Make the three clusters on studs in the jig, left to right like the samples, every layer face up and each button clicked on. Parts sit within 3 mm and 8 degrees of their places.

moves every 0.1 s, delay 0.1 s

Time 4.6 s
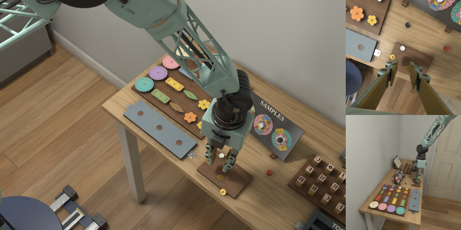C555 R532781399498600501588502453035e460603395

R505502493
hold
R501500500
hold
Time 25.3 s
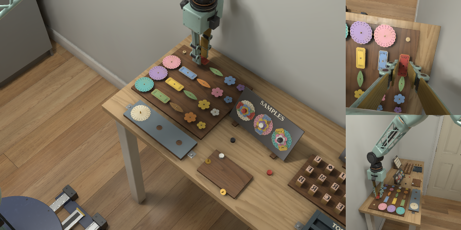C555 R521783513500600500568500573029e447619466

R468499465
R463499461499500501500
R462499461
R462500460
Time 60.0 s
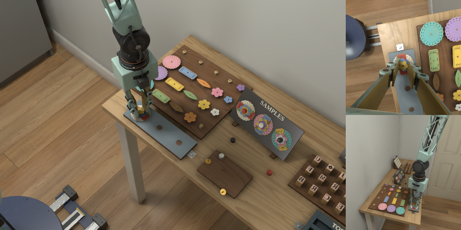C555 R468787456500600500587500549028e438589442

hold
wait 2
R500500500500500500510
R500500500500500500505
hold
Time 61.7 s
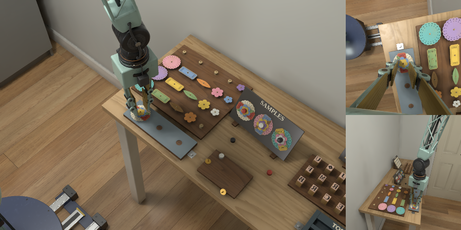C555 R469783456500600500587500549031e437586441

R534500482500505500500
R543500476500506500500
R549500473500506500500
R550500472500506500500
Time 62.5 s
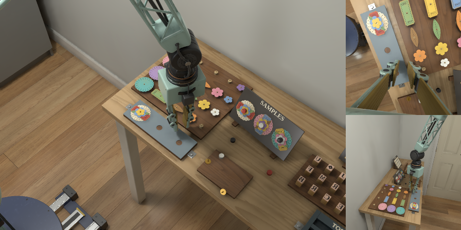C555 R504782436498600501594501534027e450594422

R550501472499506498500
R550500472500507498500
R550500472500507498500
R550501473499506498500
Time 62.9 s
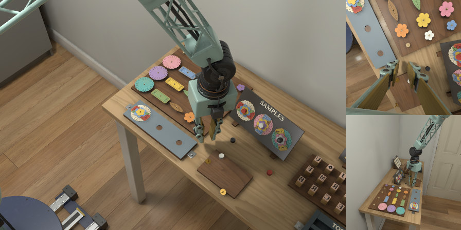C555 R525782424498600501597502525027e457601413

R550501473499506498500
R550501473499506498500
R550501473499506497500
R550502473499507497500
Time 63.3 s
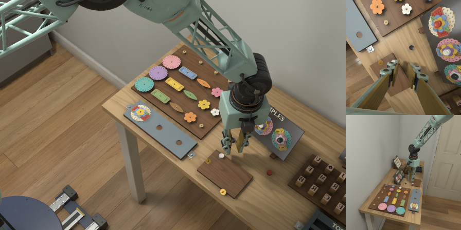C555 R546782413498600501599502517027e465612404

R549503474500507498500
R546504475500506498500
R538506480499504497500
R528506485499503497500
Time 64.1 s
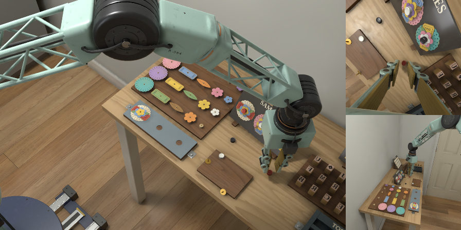C555 R572785398498600501600501505027e476634394

hold
hold
R500502500
R500505501
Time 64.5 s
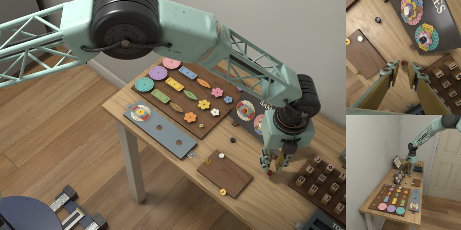C555 R572785399500600500600500505027e476633394

R500510500
R500514500
R500515500
R500512500
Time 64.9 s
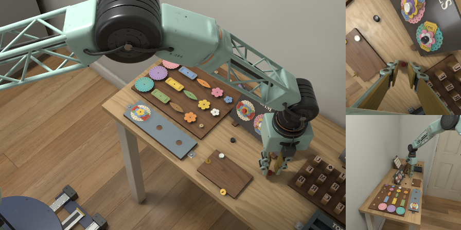C555 R572789399499600500600501505027e476636394

R500508500
R500505500
hold
R500501500
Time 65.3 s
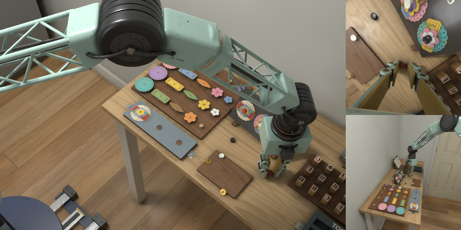C555 R572793399499600500600501505027e477638394

R500500500500500499483
hold
hold
hold
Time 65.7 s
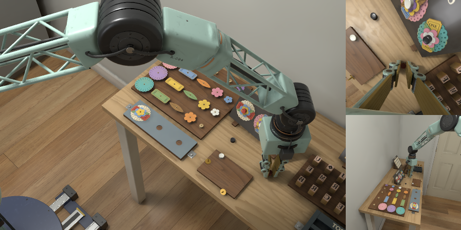C555 R572792399500600500600500505016e477638394

hold
hold
R500501500500500500490
hold
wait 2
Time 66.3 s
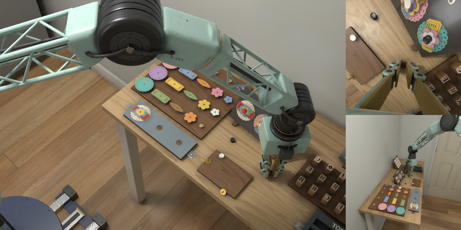C555 R572793399500600500600500505016e477638394

hold
R500495500
R500489500
R500480500
R499476501
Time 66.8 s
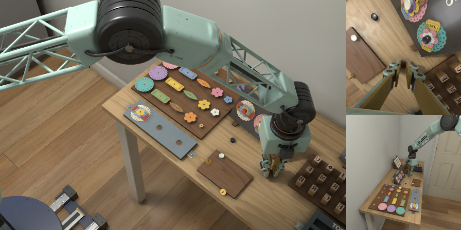C555 R572791399501600500600499505016e477636394

R493480504
R486489508
R474497514499500501500
R464499520
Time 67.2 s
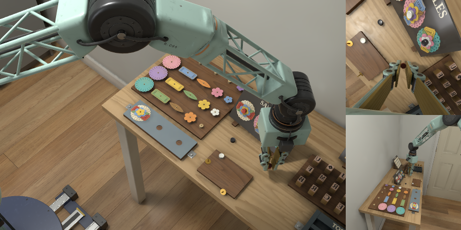C555 R569783400501600501600499505016e474628395

R457499524
R454499525
R453499526
R454500526
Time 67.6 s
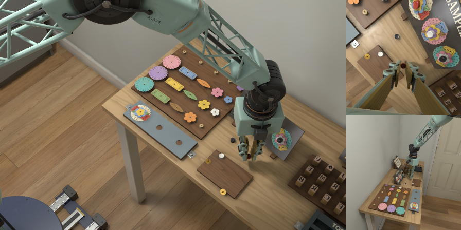C555 R553783410502600500600498505016e467615402

R454500526
R454500525
R454499525
R454500525
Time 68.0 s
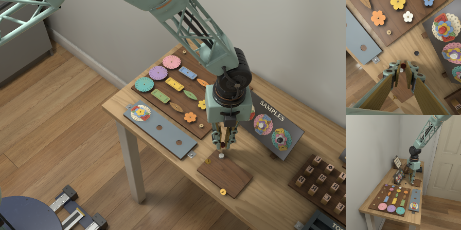C555 R533783420502600499600498505016e460605410

R454500526
R453500526
R454499526
R454500525
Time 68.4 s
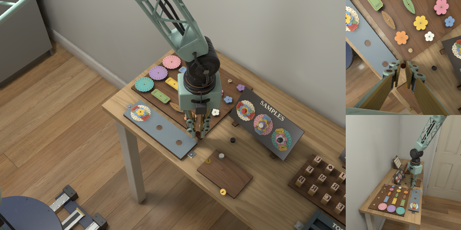C555 R513783431502600499600498505016e453597418

R454500526
R454500526
R454501526
R454501525
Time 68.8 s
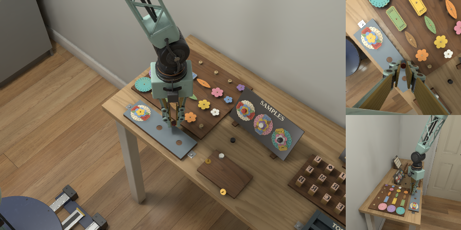C555 R494783442502600499600498505016e446591427

R455501525501500502500
R458502523
R466503519
R475504514
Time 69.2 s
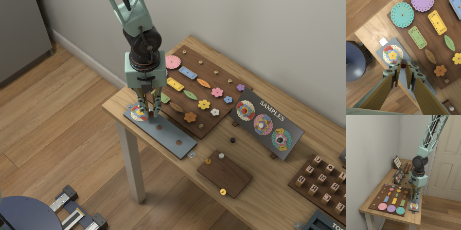C555 R475783452501600500600499505016e439587437

R485504508
R493502504
hold
R500500501
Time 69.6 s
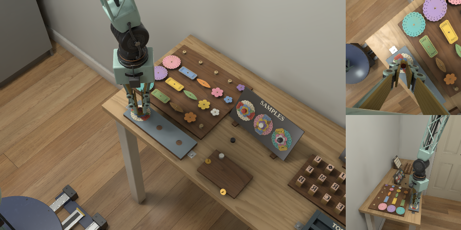C555 R467785456500600500600500505016e437587442

hold
hold
R500501500
R500503500
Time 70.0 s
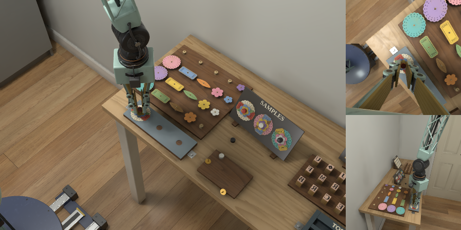C555 R467785456500600500600500505016e437587442

R500505500
R501506500
hold
R500502500
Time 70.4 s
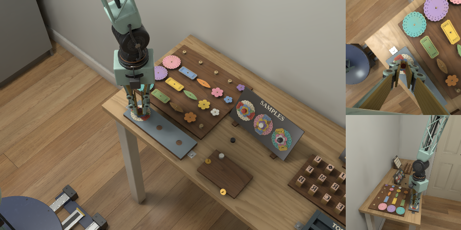C555 R468786456500600500600500505016e438588442

hold
hold
hold
R500500500500500500510
R500500500500500500507
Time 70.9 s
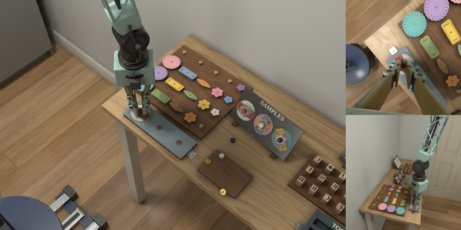C555 R468787456500600500600500505016e438589442

hold
hold
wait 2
R500498500
R500496500
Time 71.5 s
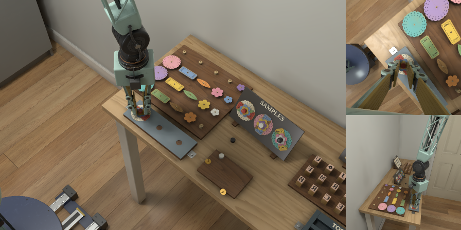C555 R468787456500600500600500505023e438589442

R500494500
R500494500
R500496500
hold
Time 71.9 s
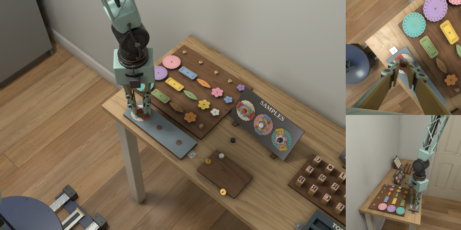C555 R467785456500600500600500505023e437587442

R500500500
R500500500500500500477
hold
hold
hold
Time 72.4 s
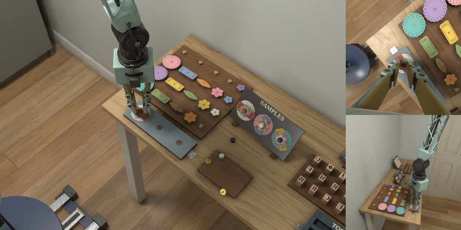C555 R467784456500600500600500505021e437587442

hold
hold
hold
R500502500
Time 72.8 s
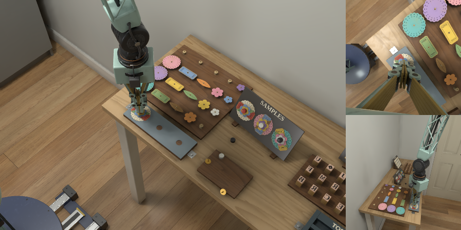C555 R467784456500600500600500505000e437587442

R500505500
R500508500
R500509500
R500510500
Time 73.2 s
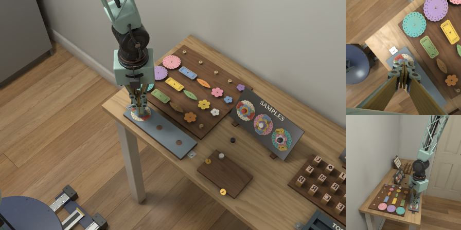C555 R467786456500600500600500505000e438588442

R500511500
R500512500
hold
hold
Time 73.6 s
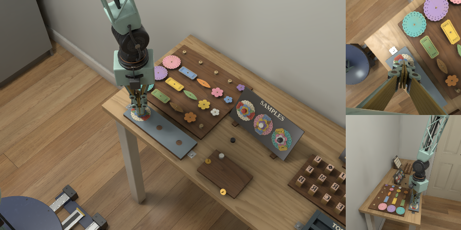C555 R468786456500600500600500505000e438588442

R500508500
R500503500
R500497499
R502491498500500500521
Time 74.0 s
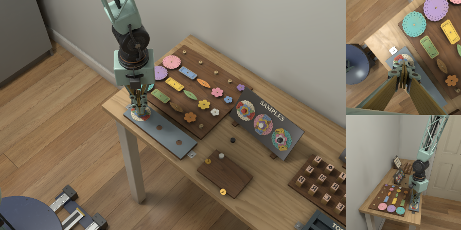C555 R468786456500600500600500505000e438588442

R509490492
R519494485
R531499475
R539500468
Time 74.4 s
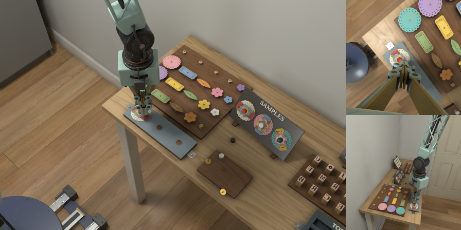C555 R473783452500600500600500505000e438586438

R543500465
R544500464
R545500463
R545500463
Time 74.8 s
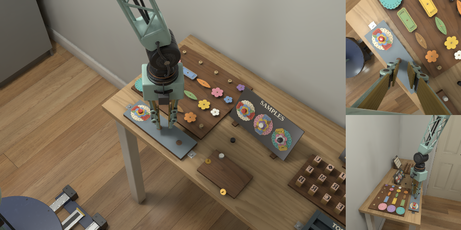C555 R491783437499600501600501505027e446590425

R545501463
R545501464
R544501465
R541501467
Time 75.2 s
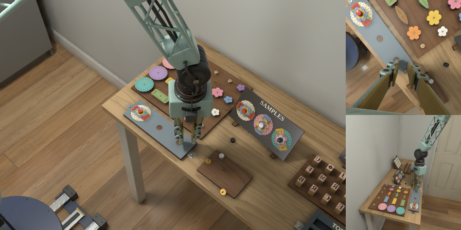C555 R510783422498600501600502505027e453595412

R533502473
R525503479
R515502488
R507501494
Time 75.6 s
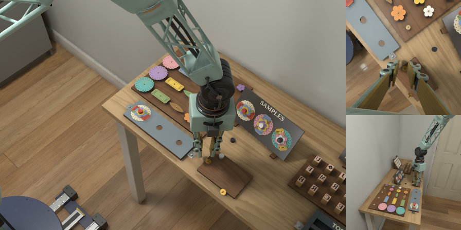C555 R523784412498600501600501505027e458601404

R502501499
hold
hold
R500502500500500500488
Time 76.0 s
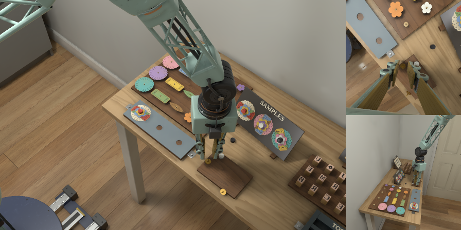C555 R524784411500600500600500505027e459601403

R500504500
R500507500
R500509501
R500510500
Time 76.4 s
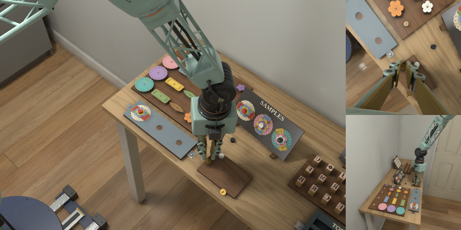C555 R524786411499600501600501505015e459602403

R500508500
R500505500
R501503500
hold
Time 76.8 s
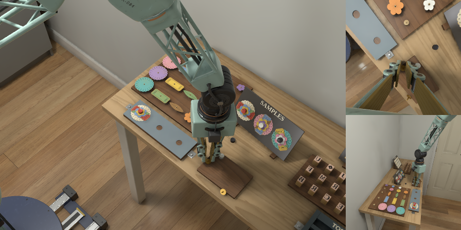C555 R524789411499600500600501505015e461605403

hold
R499500500500500499485
hold
hold
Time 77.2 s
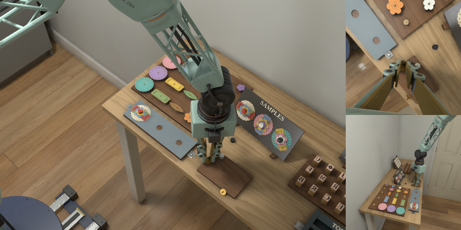C555 R524789411500600501600500505015e461605403

hold
hold
hold
hold
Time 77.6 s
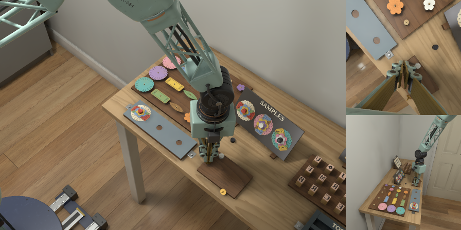C555 R524789411500600500600500505002e461605403

hold
R500496500
R500492500
R500486501
R498485502
R492489507499500501500
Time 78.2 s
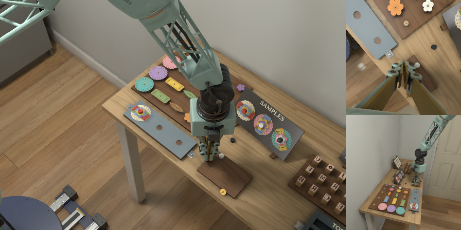C555 R524786411501600501600499505002e459602403

R484495513
R475499522
R467498529
R463499533
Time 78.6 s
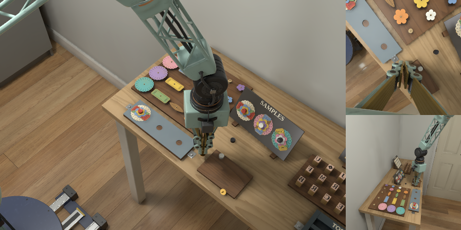C555 R517783416500600500600500505002e456598407

R462500533
R462500532501500502500
R462501532
R463502532
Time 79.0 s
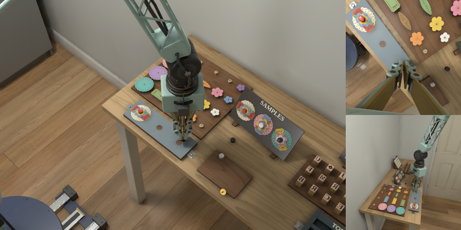C555 R502783430501600499600499505002e450593418

R466503530
R472503524
R479504518
R487504510
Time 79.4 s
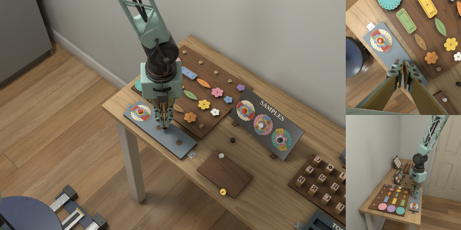C555 R487784442501600499600499505002e445590429

R494503505
hold
hold
R500500500
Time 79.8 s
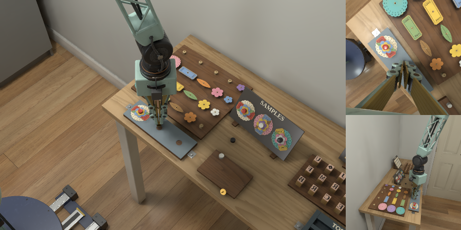C555 R484785445500600500600500505002e444590431

hold
hold
hold
hold
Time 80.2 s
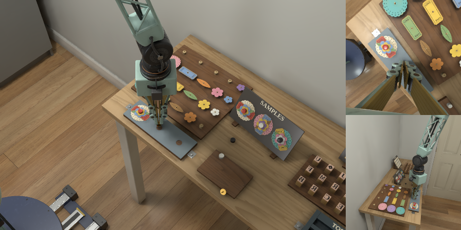C555 R484785445500600500600500505002e444590431

R500502499
R500505498
R501508497
R501509497
R500507498
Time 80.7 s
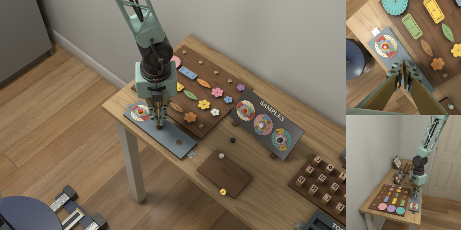C555 R484787444499600500600501505002e446592431

R500504499500500499500
hold
hold
R500500500500500500517
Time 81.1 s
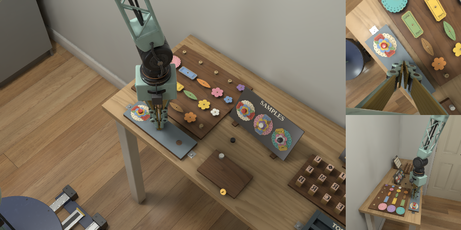C555 R484789444500600500600500505002e447593431

hold
hold
hold
hold
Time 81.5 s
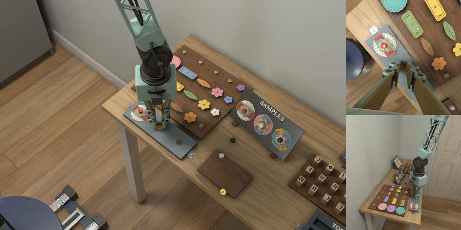C555 R484789444500600500600500505023e447593431

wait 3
R500496500
R500491500
R499486501
R500484504500500500540
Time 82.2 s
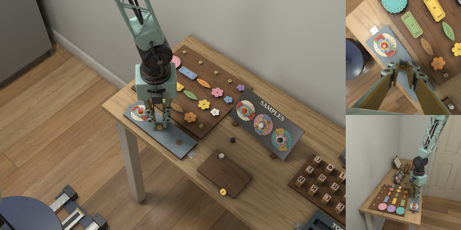C555 R484787444500600500600500505023e446592430

R502488513500500500540
R504494524500500501540
R506499538500500501540
R507500549500500500535
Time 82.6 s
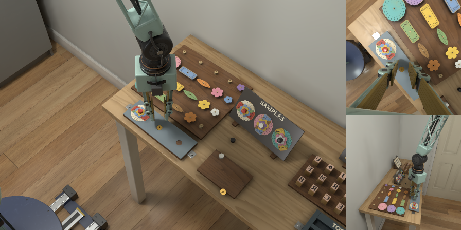C555 R485782449500600500600500505040e442589433

R508500555
R509501557
R509500557
R509500558
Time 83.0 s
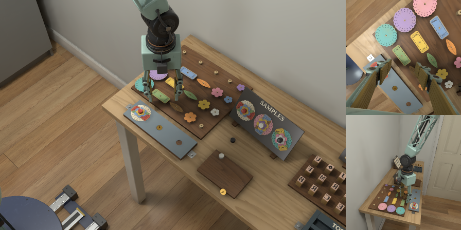C555 R488782470500600499600500505075e440593447

R509500558
R508500557
R508500555
R508500552
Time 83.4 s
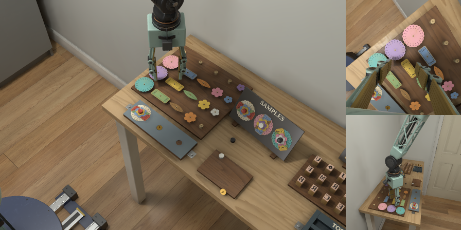C555 R492782495499600499600501505075e437599461

R507500543
R505501532
R503500519
R501500508
